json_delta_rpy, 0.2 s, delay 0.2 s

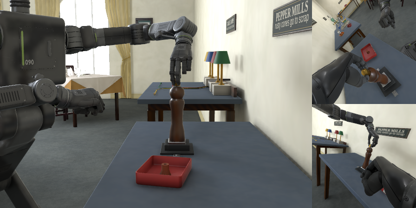R 280 36 165, -9 65 -75, 57 65 50, 0, tips 21 44 80, 17 48 124, 6 43 75, -10 41 66, -22 39 60. L 463 285 257, -1 0 -100, -26 97 0, 16, tips 14 -31 124, 24 -62 125, 6 -62 125, -10 -43 56, -22 -42 50. Base. Camera 975 -861 355, -46 88 -14, 89 46 -1

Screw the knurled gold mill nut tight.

{"left": {"position": {"x": 0.4, "y": -0.1, "z": 0.2}, "rotation": {"roll": 0.0, "pitch": -0.4, "yaw": 17.4}, "grip": 0.21, "thumb": {"thumb_x": -1.2, "thumb_y": 2.5, "thumb_z": 0.4}, "index": {"index_x": 0.0, "index_y": -1.6, "index_z": 0.2}, "middle": {"middle_x": 0.0, "middle_y": -2.9, "middle_z": 0.2}}}
